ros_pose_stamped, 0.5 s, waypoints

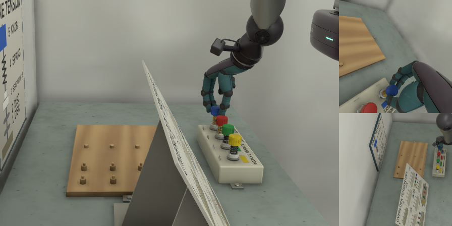R 347 -62 80, -1 -1 -100, 55 -84 0, 20, tips 17 27 125, 24 64 125, 6 61 124, -10 43 56, -22 42 51. Base. Camera 511 1062 423, -4 -95 -30, -100 3 5
pose: {position: {x: 0.3466, y: -0.0621, z: 0.0800}, orientation: {x: 0.958, y: 0.285, z: -0.008, w: 0.004}}
gripper: {position: 0.0203}
thumb: {thumb_x: 0.0169, thumb_y: 0.0270, thumb_z: 0.1246}
index: {index_x: 0.0240, index_y: 0.0637, index_z: 0.1254}
middle: {middle_x: 0.0061, middle_y: 0.0610, middle_z: 0.1245}
ring: {ring_x: -0.0100, ring_y: 0.0431, ring_z: 0.0562}
little: {little_x: -0.0220, little_y: 0.0421, little_z: 0.0509}
base: {forward: 0.0000, left: 0.0000, turn_left: 0.000}

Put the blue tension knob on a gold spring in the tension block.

pose: {position: {x: 0.3478, y: -0.0591, z: 0.0792}, orientation: {x: 0.637, y: 0.771, z: 0.000, w: -0.002}}
gripper: {position: 0.0246}
thumb: {thumb_x: 0.0158, thumb_y: 0.0259, thumb_z: 0.1245}
index: {index_x: 0.0240, index_y: 0.0670, index_z: 0.1255}
middle: {middle_x: 0.0060, middle_y: 0.0641, middle_z: 0.1244}
ring: {ring_x: -0.0101, ring_y: 0.0434, ring_z: 0.0562}
little: {little_x: -0.0217, little_y: 0.0421, little_z: 0.0508}
